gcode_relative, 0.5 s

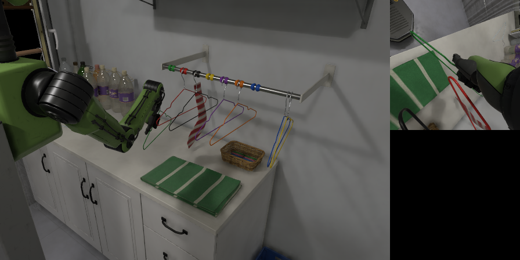R 632 -104 1112, 38 -46 -80, -3 86 -51, 0, tips 54 100 78, 23 46 56, 5 45 54, -12 42 47. Base. Camera -416 -718 1733, 82 35 -46, 40 -92 2

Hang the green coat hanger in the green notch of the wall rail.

G91 G1 X90.5 Y4.1 Z33.8 A4.5 B-3.0 C-16.0 S0.0
